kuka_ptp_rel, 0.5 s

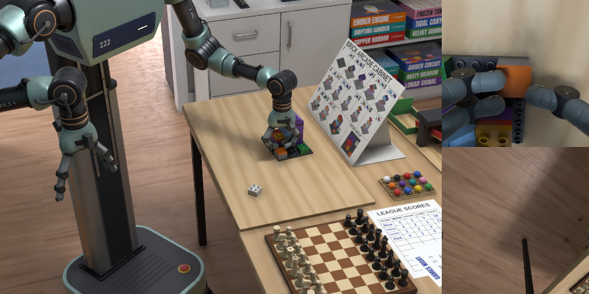R joints -3 72 133 74 -100 -49, 350 -359 325, 0 0 -100, 0 100 0, 126, tips 0 -75 146, 12 74 147, -12 74 147. L joints -3 22 94 22 -90 59, 398 361 56, -1 0 -100, -53 -85 0, 15, tips 0 17 130, 12 -16 131, -12 -16 131. Torso joints 767. Base. Camera 1311 -993 1107, -55 64 -54, 77 64 -3

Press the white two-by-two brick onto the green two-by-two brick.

R: PTP_REL {A1 0.16, A2 -0.35, A3 0.01, A4 -0.16, A5 -0.36, A6 -0.04}
L: PTP_REL {A1 2.05, A2 -6.44, A3 4.04, A4 -5.99, A5 -6.15, A6 -15.47}
L: GRIP(43.2)
L: SET_thumb({thumb_x 0.0, thumb_y 5.6, thumb_z 1.1})
L: SET_index({index_x 0.0, index_y -4.5, index_z -0.1})
L: SET_middle({middle_x 0.0, middle_y -4.4, middle_z -0.2})
